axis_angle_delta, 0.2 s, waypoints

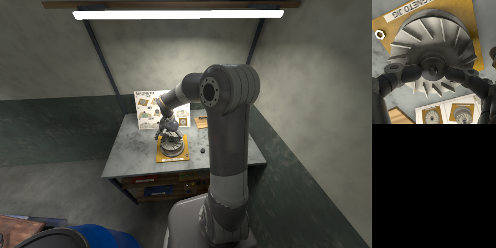R 539 103 112, 0 0 -100, 56 83 0, 33, tips 0 -31 158, 30 95 177, 0 26 160, -30 95 176. Camera 19 136 752, 69 -18 -70, -25 -97 0

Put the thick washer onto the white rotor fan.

position: 0.0 0.0 -0.6; rotation: 0.12 -0.96 0.25 0.1; gripper: 1.8; thumb: 0.0 0.5 -0.2; index: 0.0 0.0 0.0; middle: 0.0 -0.7 -0.3; ring: 0.0 0.0 0.0
